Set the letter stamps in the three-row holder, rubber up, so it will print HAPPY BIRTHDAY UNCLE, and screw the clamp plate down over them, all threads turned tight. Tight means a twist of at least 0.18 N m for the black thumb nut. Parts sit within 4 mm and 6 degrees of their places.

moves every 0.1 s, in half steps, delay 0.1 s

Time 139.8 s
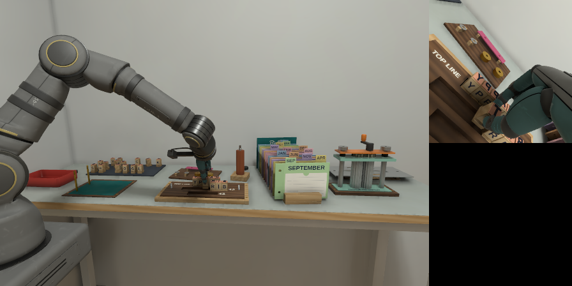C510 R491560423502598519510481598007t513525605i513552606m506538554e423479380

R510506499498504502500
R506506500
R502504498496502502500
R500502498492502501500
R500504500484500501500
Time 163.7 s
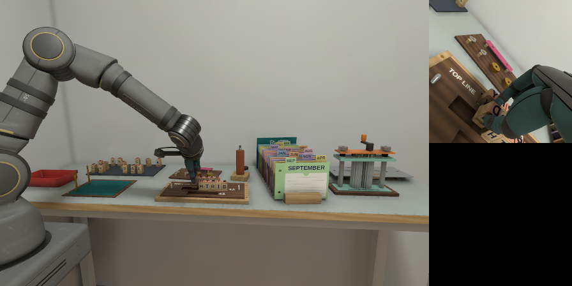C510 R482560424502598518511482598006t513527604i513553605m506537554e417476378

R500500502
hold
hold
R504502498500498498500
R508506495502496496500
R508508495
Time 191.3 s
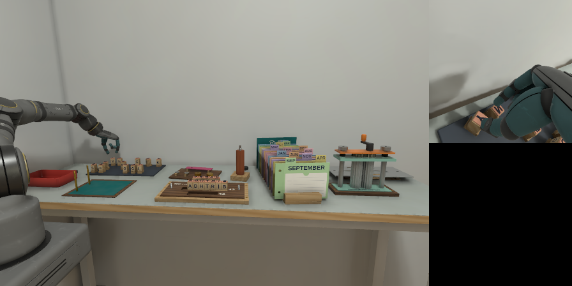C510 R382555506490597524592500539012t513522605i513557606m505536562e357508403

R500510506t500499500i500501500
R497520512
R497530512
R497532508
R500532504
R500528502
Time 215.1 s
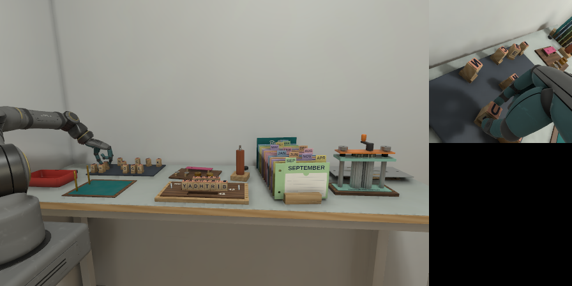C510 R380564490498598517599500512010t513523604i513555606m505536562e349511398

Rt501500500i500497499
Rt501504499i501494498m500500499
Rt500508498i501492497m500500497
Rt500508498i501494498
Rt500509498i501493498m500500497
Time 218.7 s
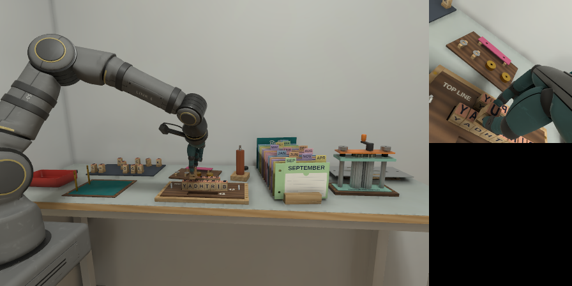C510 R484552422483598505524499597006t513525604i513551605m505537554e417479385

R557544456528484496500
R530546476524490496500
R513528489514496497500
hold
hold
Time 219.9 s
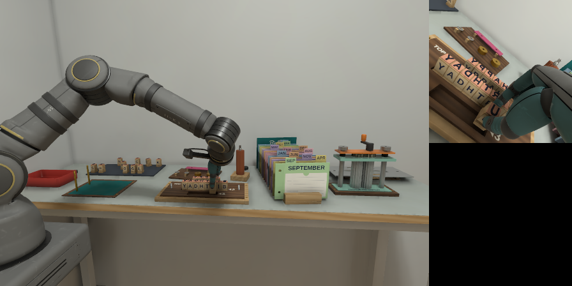C510 R497560413485597520512482598006t513525604i513551605m505537554e433489384

hold
R502502500
R506506500498500502500
R506508500
R504506500
R500504498496500500500
R500502496492500499500
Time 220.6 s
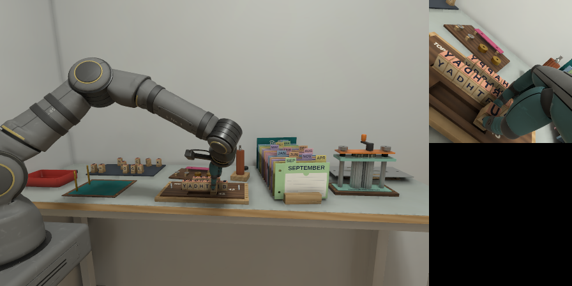C510 R498561413484597519512483598006t513525604i513551605m505537554e434490384

R502504500484500501500
R504506506478500502500
R505510512478500502500
R505510510480500503500
hold
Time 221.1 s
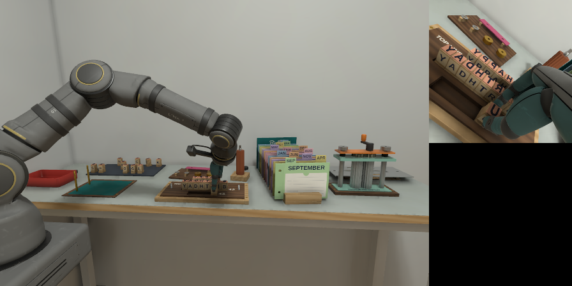C510 R498562413483598507512495599006t513525604i513551605m505537554e433491387

R502502504494500500500
hold
hold
Rt501506499i501495499m500501499
R500500500t500502500i500498500m500501500
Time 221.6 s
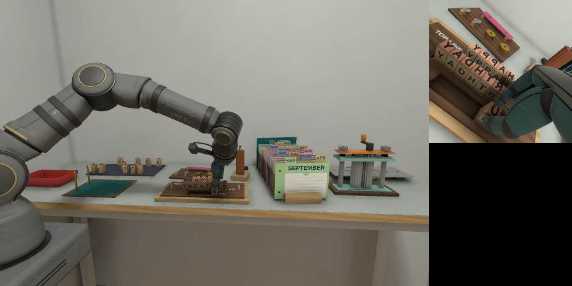C510 R499563414483598502512501599006t513525604i513551605m505537554e433492388

Rt500499500i500501500m500499500
Rt500499500m500499501
Rt500498500i500502500
R500500500t500498500i500502500
Rt500498500i500502500
Rt500499500i500503500m500500502
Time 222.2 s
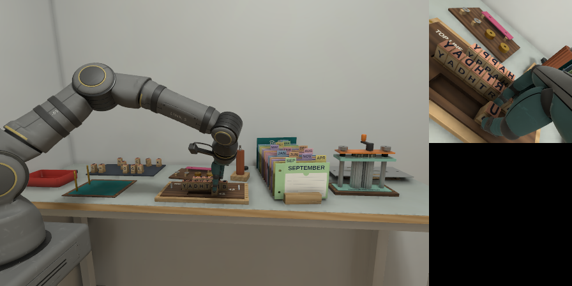C510 R499563414483598502512500599010t513523605i513554606m506536554e433492388

Rt500501500m500499503
Rt500501500m500500505
Rm500500504
Rm500501503
R498498498i500500499m500500502
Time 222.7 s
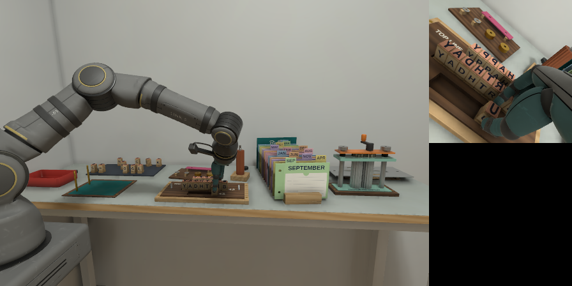C510 R499563414483598502512500599011t513523605i513557606m506536560e433492388

Rm500500502
R498492498
R496472504
R487450513
R461450535
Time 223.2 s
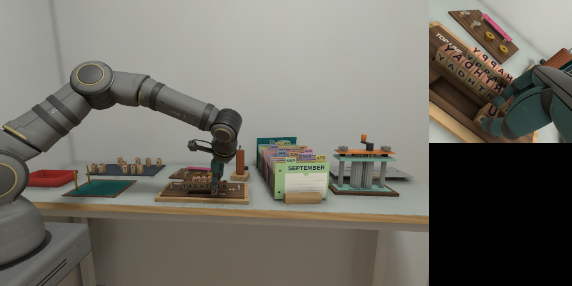C510 R498560414483598502512501599011t513523605i513556605m506536562e432491388

R434462557500498498500
R413480572500496498500e425458511
R406492578498494496500
R406498580
R406500580500496496500
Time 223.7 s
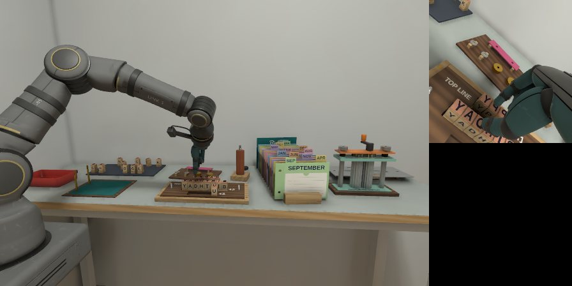C510 R482554428485599501510501600011t513523605i513557605m506536562e419482389

R406500580500494496500
R406500580500494496500
R406498582500494496500
R406498580500494496500
R406498580500494496500e456492499
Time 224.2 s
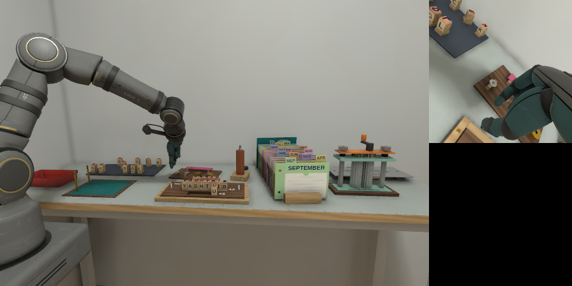C510 R460554446488599500506500600011t513523605i513557605m506536562e405476386

R406500580500494496500
R406500580500494494500
R406500580500494494500
R406498580500494494500
R406498580500494496500
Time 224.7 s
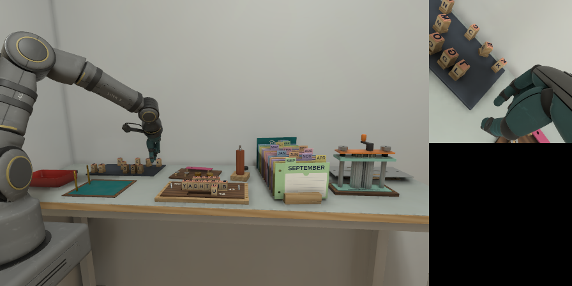C510 R438554464492600499501501600011t513523605i513557605m506536562e396475387

R406500580500494496500
R406500580500494496500
R406500580502494494500e458524533
R406500578502494496500e455530535
R406500578502494496500
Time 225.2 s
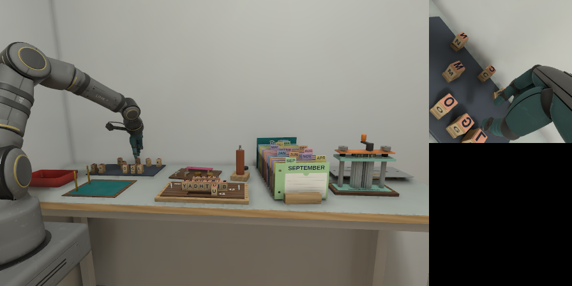C510 R416554483496600499496501600011t513523605i513557605m506536562e388479392

R406500578500494496500
R406500580
R410502576502496496500
R423512563
R445518546
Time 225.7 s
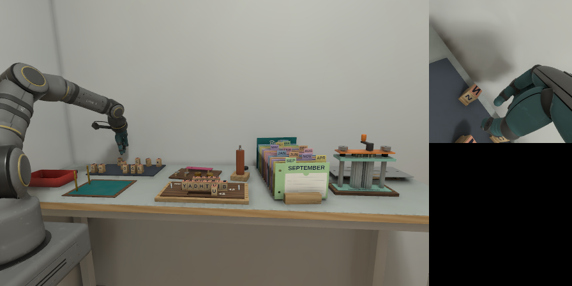C510 R395554501500600499492501600011t513523605i513557605m506536562e378489401

R468516528
hold
hold
hold
hold
hold
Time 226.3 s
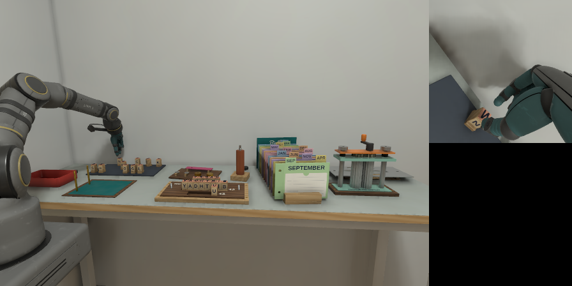C510 R389557506500600500492500600011t513523605i513557605m506536562e376494405

R504498498
hold
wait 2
R502516500t500498500i500501501
R502530500
R502538500i500501500
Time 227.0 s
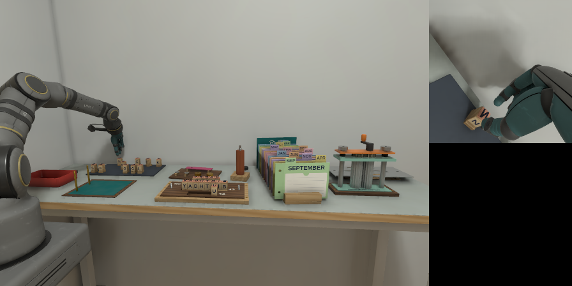C510 R389557505500600500492500600012t513522605i513557605m506536562e376494405

R502532500
R502520500
hold
hold
hold
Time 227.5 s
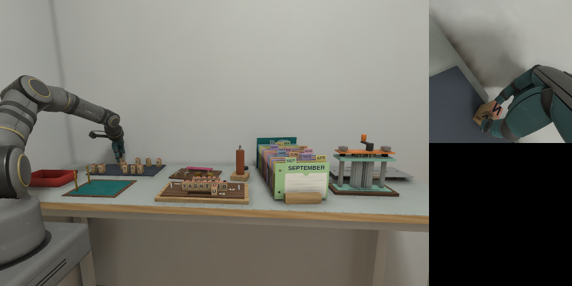C510 R389564506500600500492500600014t513521605i513558605m506536562e376496406

hold
hold
R500500500
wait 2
Rt500506500i500496500
hold
Rt500506500i500496500
Rt500505500i500496500
Rt500501500i500499500
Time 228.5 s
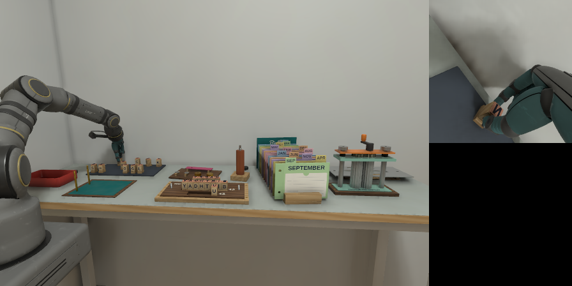C510 R389564506500600500492500600007t513526605i513555605m506536562e376496407

Rt500505498i500495498
Rt500507497i501493497m500500497
Ri501493498
Rt501508498
Ri501493499m500500497
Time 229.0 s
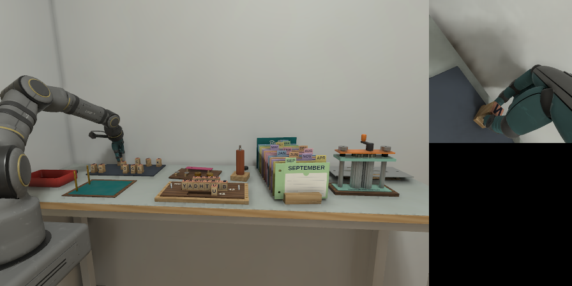C510 R389564506500600500492500600005t513527604i513553605m506536559e376496407

hold
Rm500500497
hold
hold
R502470498m500501498
R509444493e497484488
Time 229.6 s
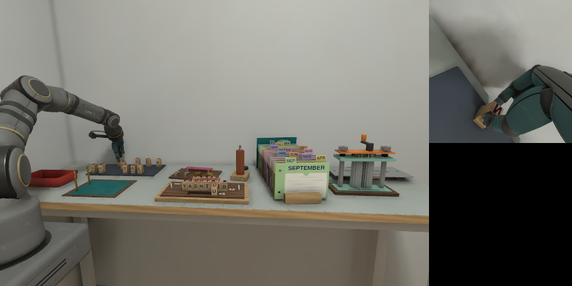C510 R389564506500600500492500600005t513527604i513554605m506536556e376496407

R532434470
R560448446498502500500
R581468428
R592486420498504500500
R594496418500504500500
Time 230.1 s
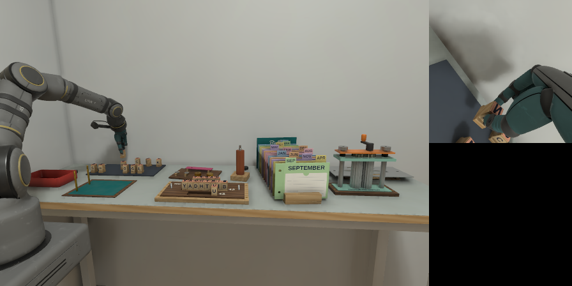C510 R398553497500600500493500600006t513527604i513554605m506537554e379487400

R594500416500506500500
R594500416e533464458
R594500416498506500500
R594498416498506500500
R594498416498506500500
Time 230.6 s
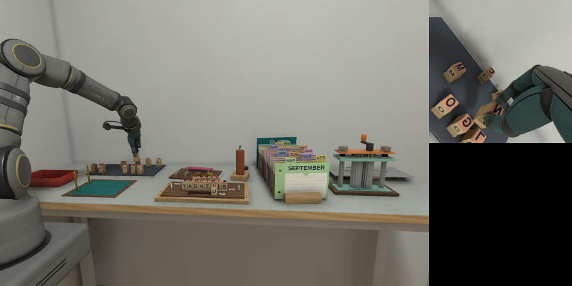C510 R420552478500600500496500600006t513527604i513554605m506537554e387477389

R594498416500506500500
R594500416500506500500
R594500416498506500500
R594500416498506500500
R594500416498506500500
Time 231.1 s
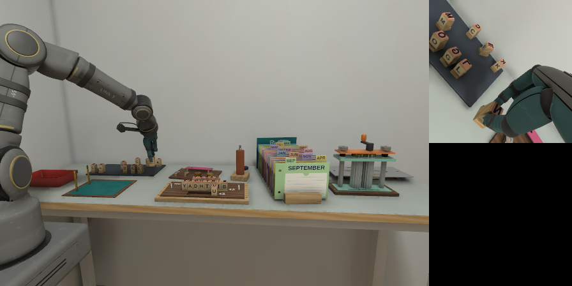C510 R441552459500600500501500600006t513527604i513554605m506537554e396472381

R594500416500506500500
R594500418498506500500e524504506
R594500418498506500500e527508512
R594500418498506498500e531512516
R594498416500506500500e539514517
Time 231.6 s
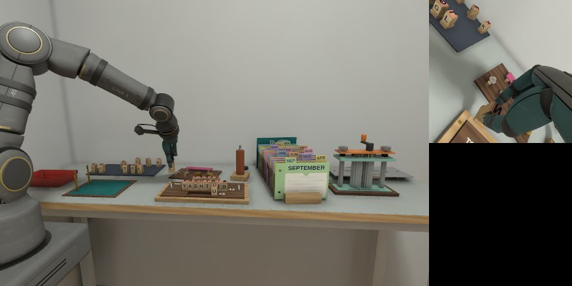C510 R463552439500600500506500600006t513527604i513554605m506537554e402472380

R592500416e545520519
R592502416502504500500
R586510422510504499500
R577518429520504497500
R554534448526504496500
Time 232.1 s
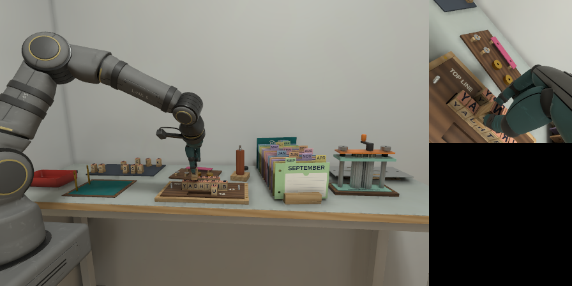C510 R485553420500600502510498600005t513527604i513554605m506537554e413477384

R530544468526502496500
R511534487516502497500
R504518496
hold
hold
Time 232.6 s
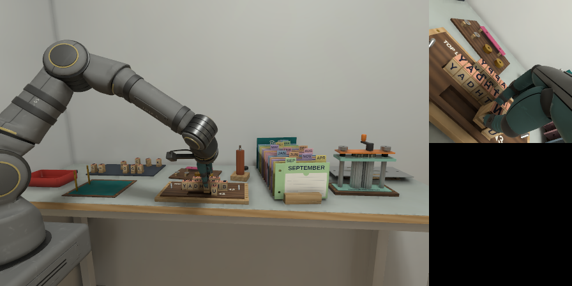C510 R492560413502598518511482598005t513527604i513554605m506537554e423481383

hold
hold
hold
R498500504t500506498i501492497
hold
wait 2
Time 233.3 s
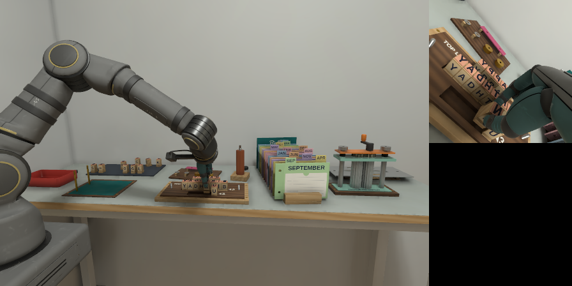C510 R492560414502598518511482598006t513527604i513553605m506537554e423481383

hold
R504502500502502500500
R508506501502504500500
R508508501
R504508498
R502504496496502500500
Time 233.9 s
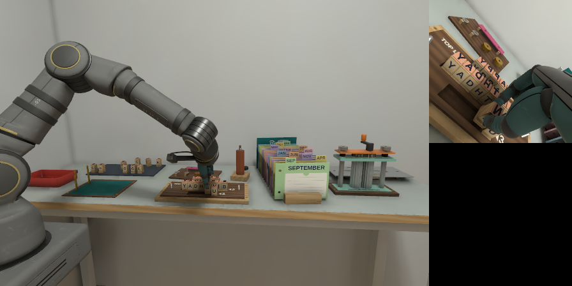C510 R493561414502598518513481597006t513526604i513553605m506537554e423482384

R500502496492502501500
R502504502484500501500
R501506508478500502500
R501508512478500502500
R501508510480500503500
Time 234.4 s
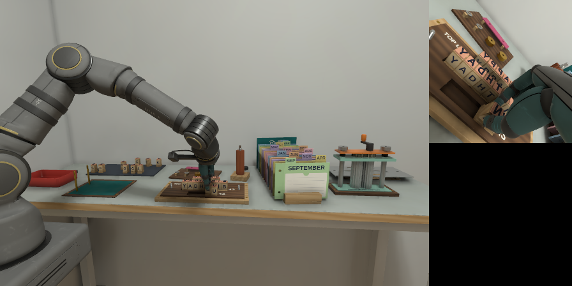C510 R493562413502599510514490599006t513526604i513553605m506537554e423482385

R502506506
R502502504494500500500
hold
hold
Rt501508498
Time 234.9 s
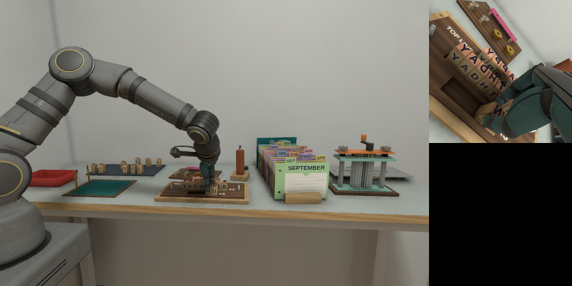C510 R494563414501600501514499599006t513526604i513553605m506537554e422483387

Rt501506499i501495499
Rt500502500i500498500
Rt500499500i500501500
Rt500499500i500501500
Rt500498500i500502500
hold
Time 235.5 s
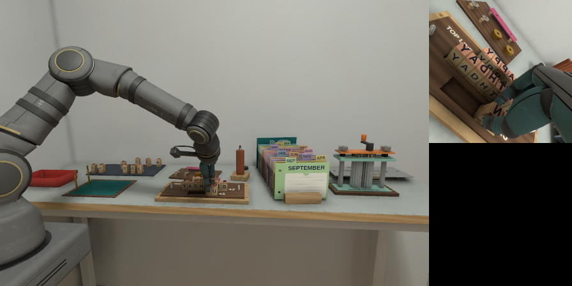C510 R494563414501600501514499599009t513525605i513554605m506537554e422483387

hold
R498500500t500498500m500499503
Rt500498500i500501500m500500505
Rm500499506
Rm500500505
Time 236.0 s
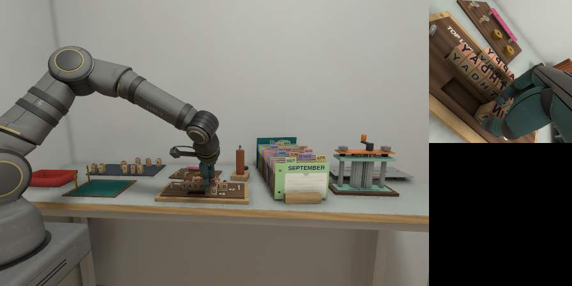C510 R493563414501600501514499599011t512522605i513556605m506537558e422483387

Rt500499500m500499503
Rm499500502
R500498500
R500492502
R498470502
R493448510e478484494
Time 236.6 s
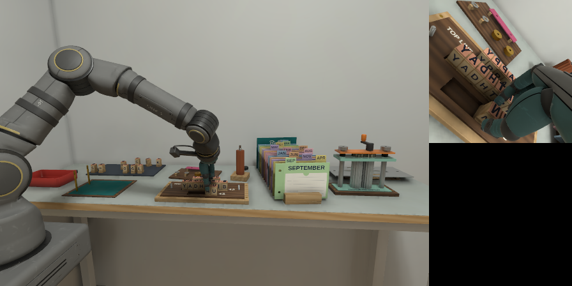C510 R493562414501600501514499599012t512522605i513557605m505536562e422483387

R470448534500498500500e460478495
R441462564
R422482585500498502500
R415492592500496502500
R415498592
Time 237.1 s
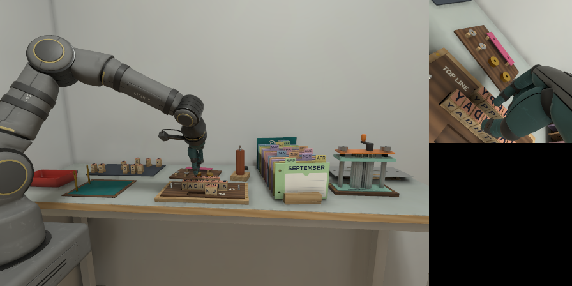C510 R483554426501600501513499599012t512522605i513557605m505536562e412478386

R413500592500496500500
R413500594500496500500
R415500594500496500500
R415498592500496500500e463500513
R415500592500496500500
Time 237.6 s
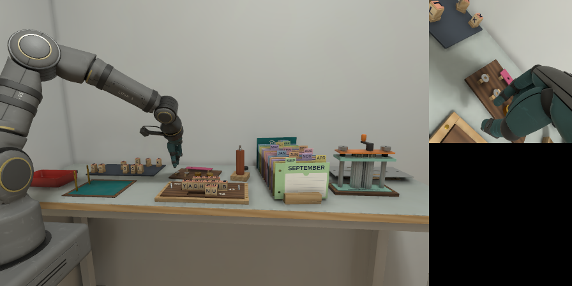C510 R463554447500600500509500600012t512522605i513557605m505536562e402475385

R415500592500496500500
R415500592500494500500
R415500592
R415500592502496500500
R413500592502496502500
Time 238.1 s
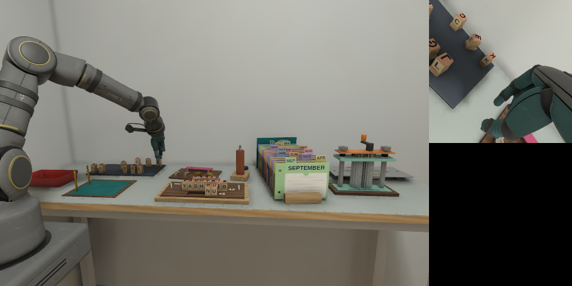C510 R443554469501600500506500600012t512522605i513557605m505536562e394477390

R415500592500496502500e463532539
R415500592500496500500e463538543
R415500592500496500500e463542543
R415498592502496500500e469546544
R418502588
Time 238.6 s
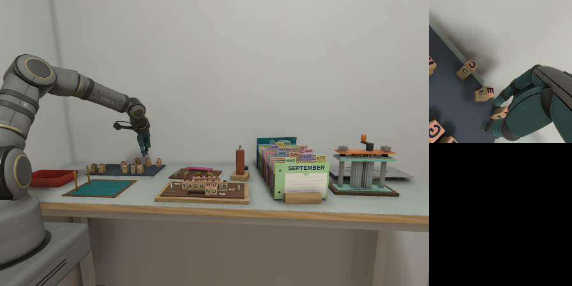C510 R423554490500600499503501600012t512522605i513557605m505536562e386484399

R431512573502498500500
R450520555502498500500
R474516530
R489508513
hold
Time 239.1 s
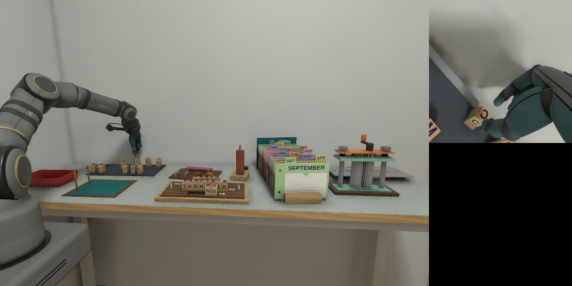C510 R410557504500600500501500600012t512522605i513557605m505536562e382494407

hold
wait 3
R504498498
R506498496
hold
hold
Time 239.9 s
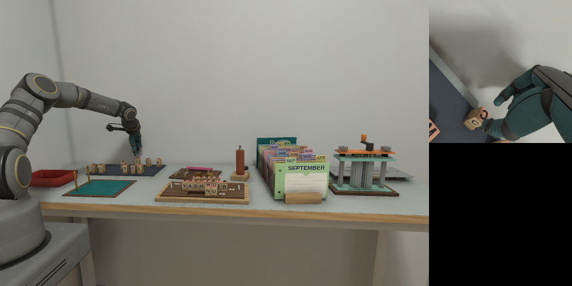C510 R410557504500600500501500600012t512522605i513557605m505536562e382494407

hold
R500514500
R500530502
R500538502
R500534500
R502520498
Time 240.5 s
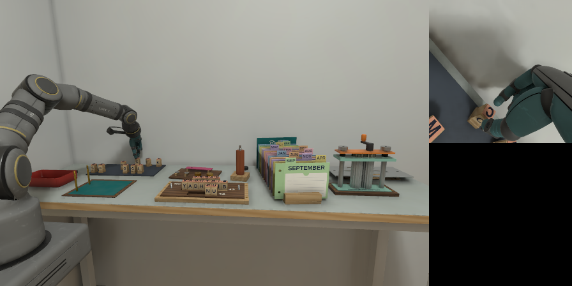C510 R410561504500600500501500600012t512522605i513557605m505536562e382495408

hold
hold
hold
Rt501506500i500496500
hold
Rt500506500i500496500
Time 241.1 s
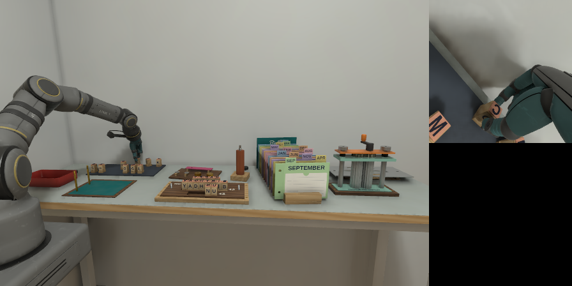C510 R410564504500600500501500600009t513524605i513555605m505536562e382496408

Rt500502500i500499500
Rt500504499i500496499
Rt501507498i501492498m500500498
Rm501500497
Rt500508498i501491498
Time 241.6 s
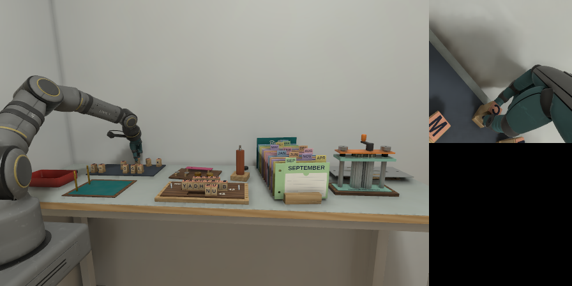C510 R410564504500600500501500600005t513527605i513553605m505536561e382496408

Ri501492498m500500497
hold
Rm500500497
hold
R502484500
R502456498m500500498
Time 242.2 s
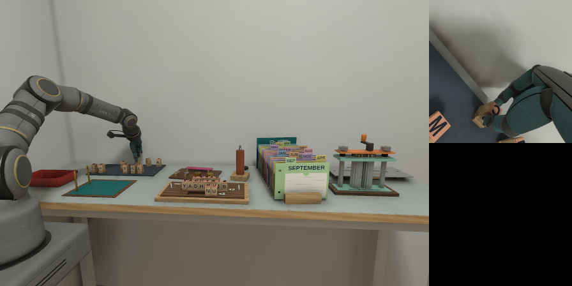C510 R410564504500600500501500600005t512527605i513553605m506536556e382496408

R517438481
R542442451498502500500
R565460424t501508498m500501499e513446457
R579480407e519446451
R585492404500502500500e525450452
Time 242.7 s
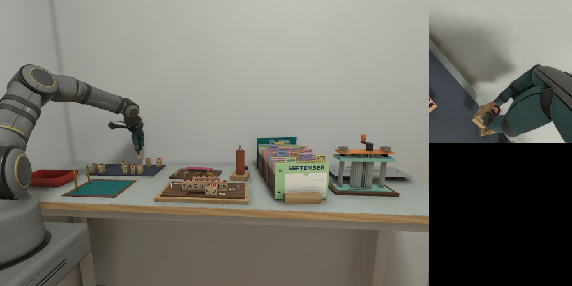C510 R417553496500600500502500600005t512527605i513553605m506536554e384488402

R585498402
R585500402500504500500
R585500402498504500500
R585500402498504500500
R585500404498504500500
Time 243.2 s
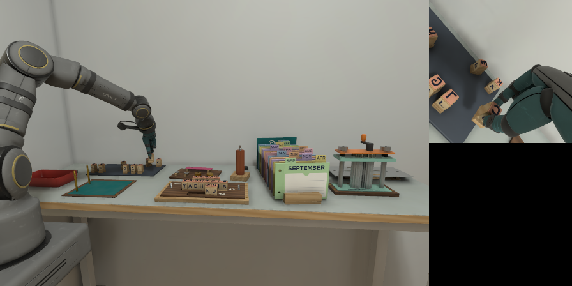C510 R436552474500600501504499600006t512527605i513553605m506537554e391478391

R585500404
R583500404498504500500
R583498402e525492480
R585498404500504500500
R585500404
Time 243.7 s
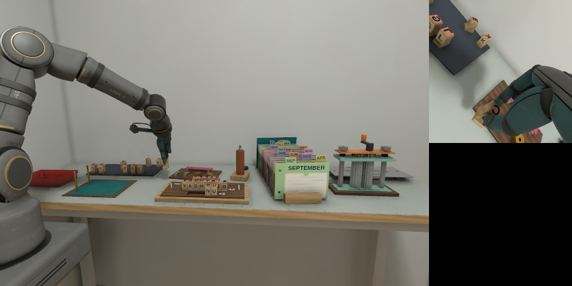C510 R456552451500600500507500600006t512527605i513553605m506537554e399473383

R585500404500504500500
R583500402498504500500
R583500404
R581504405504502500500
R577512409514502499500
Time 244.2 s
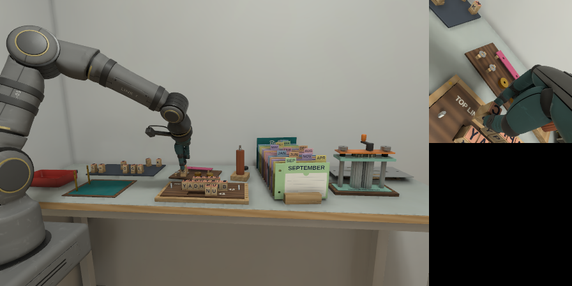C510 R475552428500600500510500600006t512527605i513553605m506537554e407474382

R561526426524502498500
R540542451526502496500
R518542475522502496500
R507526492
hold
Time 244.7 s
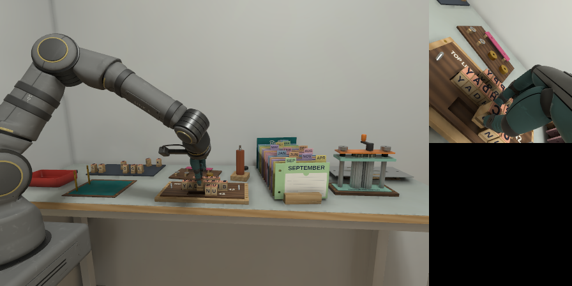C510 R488559414502599516511484598006t512527605i513553605m506537554e419478382

hold
R500500500
hold
R502500500
R508502501502502502500e505508510
R510506501504504502500
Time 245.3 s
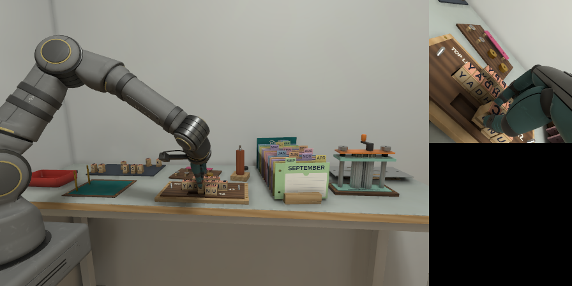C510 R488560414503598518511482598006t512527605i513553605m506537554e420479382

R506508500
R502506500500502500500
R500504498494500502500
R502504498488500501500
R502506504480500503500
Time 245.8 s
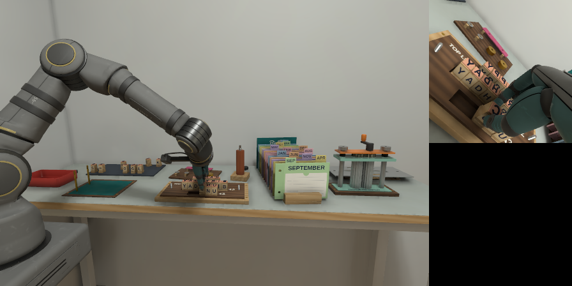C510 R489561413501598517513482598006t513527605i513553605m506537554e421480384

R501506510478500502500
R501508512478500502500
R503506510482500501500
hold
hold
